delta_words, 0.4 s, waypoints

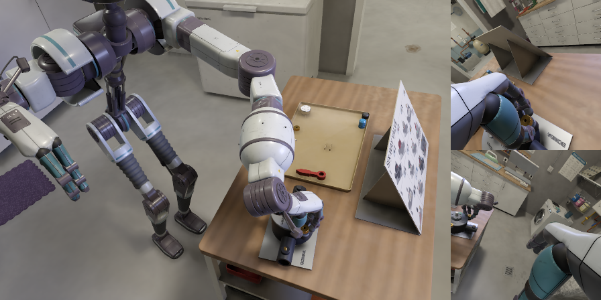R -408 502 491, 0 100 0, 77 0 -64, 119, tips 21 -14 152, 30 130 154, 6 130 155. L 122 874 557, 0 100 0, -80 0 -60, 19, tips 22 -36 153, 34 -75 155, 9 -76 155. Base. Camera 1795, -8 69 72, 99 12 0

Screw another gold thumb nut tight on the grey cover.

R right 1 tipaway 0 L right 1 cw 45 close 18t501486497i499506498m499506497 B500500500
